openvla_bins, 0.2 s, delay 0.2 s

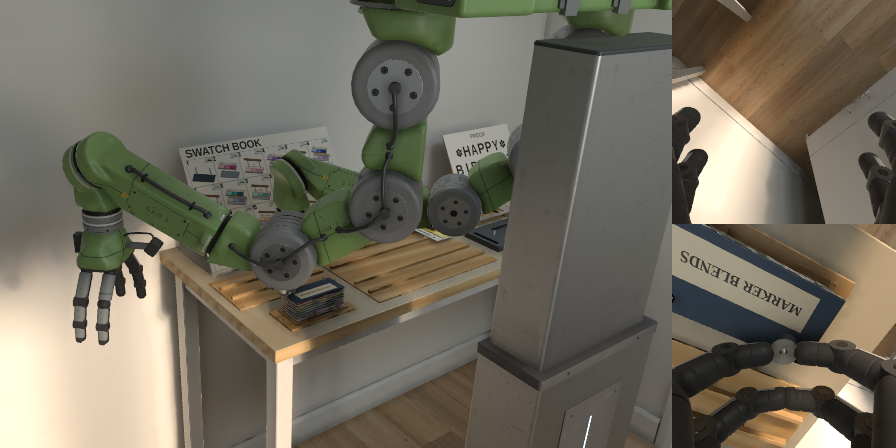R -106 133 1378, -10 91 41, -43 33 -84, 13, tips 19 -14 130, 18 15 130, -18 5 130, -18 -5 130. L -362 141 1087, -4 92 39, -13 38 -91, 126, tips 18 72 147, 18 -72 147, -18 -71 147, -18 71 147. Base. Camera 711, 4 -92 -39

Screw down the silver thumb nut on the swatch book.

129 128 130 127 150 137 0 128 128 128 128 128 128 128 128 128 128 128 128 128 128 128 128 128 128 255 128 128 128 128 128 128 128 128 128 128 128 128 128 128 128
